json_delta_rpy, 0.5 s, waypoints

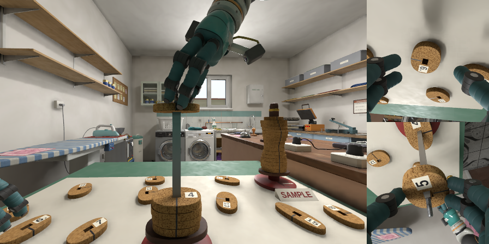R 413 -3 269, 0 47 -89, -98 17 8, 46, tips 0 -35 145, 12 30 146, -12 28 147. L 425 325 71, 41 -18 -90, 21 97 -10, 62, tips 0 40 145, 12 -39 147, -12 -39 147. Base. Head -1 0. Camera 192 -2 233, 100 -2 0, -2 -100 0

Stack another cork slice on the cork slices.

{"right": {"position": {"x": -1.7, "y": 0.3, "z": -82.8}, "rotation": {"roll": 0.5, "pitch": -0.1, "yaw": 0.0}, "grip": 0.25, "thumb": {"thumb_x": 0.0, "thumb_y": 9.5, "thumb_z": -1.7}, "index": {"index_x": 0.0, "index_y": -6.5, "index_z": -1.3}, "middle": {"middle_x": 0.0, "middle_y": -6.3, "middle_z": -1.4}}, "left": {"position": {"x": 0.0, "y": 0.2, "z": 0.0}, "thumb": {"thumb_x": 0.0, "thumb_y": 0.9, "thumb_z": 0.0}, "index": {"index_x": 0.0, "index_y": 0.0, "index_z": 0.7}, "middle": {"middle_x": 0.0, "middle_y": -0.1, "middle_z": 0.0}}, "base": {"forward": 0.1, "left": 0.1, "turn_left": 0.0}, "head": {"pan": 0.0, "tilt": -0.1}}
